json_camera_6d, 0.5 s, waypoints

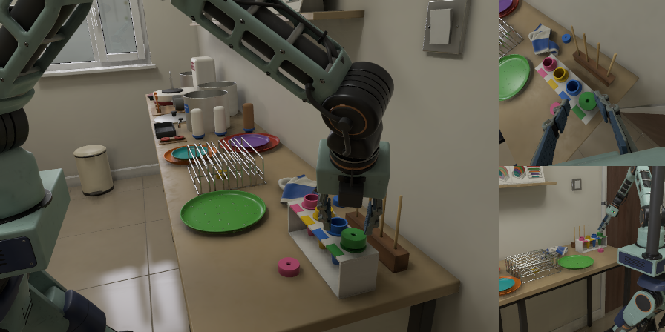R 172 96 632, 17 61 77, 96 6 -26, 57. Base. Camera 466, -5 -93 -37
{"arm": {"position": [0.172, 0.096, 0.632], "rotation": [0.206, -0.789, 0.579, 0.963, 0.060, -0.261], "gripper": 0.057}, "base": [0.000, 0.000, 0.000]}

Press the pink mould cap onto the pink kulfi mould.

{"arm": {"position": [0.080, 0.123, 0.663], "rotation": [0.400, -0.584, 0.706, 0.905, 0.132, -0.404], "gripper": 0.057}, "base": [0.000, 0.000, 0.000]}
